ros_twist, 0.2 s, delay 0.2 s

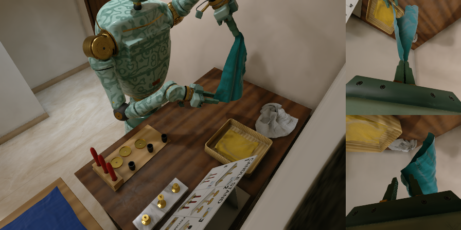R 526 19 230, 63 71 -32, -75 66 1, 31. L 526 98 518, 46 32 -83, -44 89 9, 2. Base. Camera 897 -651 897, -48 50 -72, 74 67 -2

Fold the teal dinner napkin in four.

right_twist: {linear: {x: 0.000, y: 0.000, z: 0.000}, angular: {x: 0.00, y: 0.00, z: 0.00}}
right_gripper: {position: 0.014}
left_twist: {linear: {x: 0.000, y: 0.000, z: 0.000}, angular: {x: 0.00, y: 0.00, z: 0.00}}
left_gripper: {position: 0.000}
cmd_vel: {linear: {x: 0.000, y: 0.000}, angular: {z: 0.00}}
